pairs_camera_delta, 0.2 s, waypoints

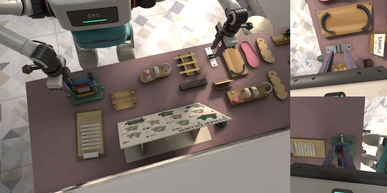R -340 -43 917, -4 34 94, -5 -94 34, 27. L 369 -239 1092, -4 34 94, 24 92 -32, 38. Base. Camera 999, 4 -33 -94

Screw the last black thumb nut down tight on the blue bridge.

R: position x=-1 y=-2 z=+1 rotation rx=+0.2 ry=-1.7 rz=-4.7 grip=+15 | L: position x=+0 y=+0 z=+0 | base forward=+0 left=+0 turn_left=+0.0
